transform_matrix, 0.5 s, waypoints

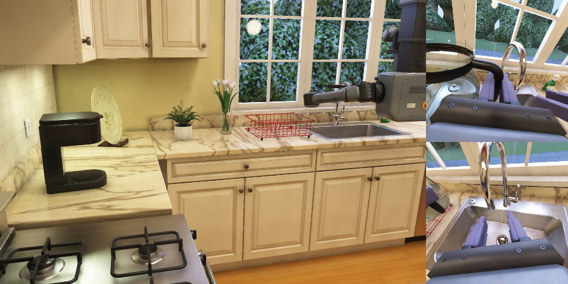R 548 -79 259, 78 38 -50, 43 -90 0, 45. L 547 72 309, 98 -14 -13, -14 -99 1, 16. Base. Camera -1832 1448 589, 95 -16 -25, -16 -99 0
right matrix: 0.449 0.434 0.781 0.548 0.218 -0.901 0.376 -0.079 0.866 0.002 -0.499 0.259; gripper: 0.045
left matrix: 0.135 -0.138 0.981 0.547 -0.004 -0.990 -0.138 0.072 0.991 0.014 -0.134 0.309; gripper: 0.016
base: 0.000 0.000 0.000

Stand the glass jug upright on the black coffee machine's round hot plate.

right matrix: 0.448 0.434 0.781 0.548 0.217 -0.901 0.376 -0.078 0.867 0.001 -0.498 0.259
left matrix: 0.127 -0.138 0.982 0.548 -0.029 -0.990 -0.135 0.073 0.991 -0.011 -0.130 0.312; gripper: 0.000
base: 0.007 0.037 0.048
